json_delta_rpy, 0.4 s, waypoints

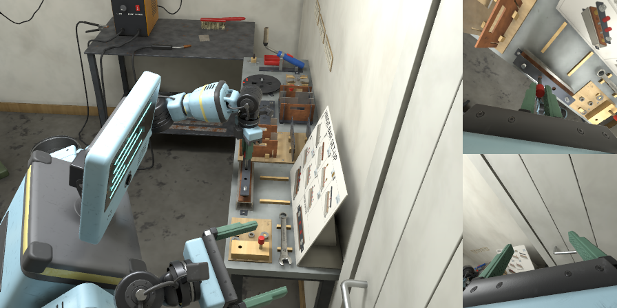R 413 -342 1260, 99 8 -7, 5 -96 -29, 110. L 631 292 960, 0 0 -100, 8 -100 0, 16. Base. Camera 212 -747 1827, 26 75 -61, 95 -32 1

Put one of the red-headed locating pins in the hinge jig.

{"right": {"position": {"x": -0.1, "y": 0.0, "z": 0.1}}, "left": {"position": {"x": 0.3, "y": -0.1, "z": -10.7}, "rotation": {"roll": 0.0, "pitch": 0.1, "yaw": 0.0}, "grip": 0.00}, "base": {"forward": -0.3, "left": 0.0, "turn_left": 0.0}}
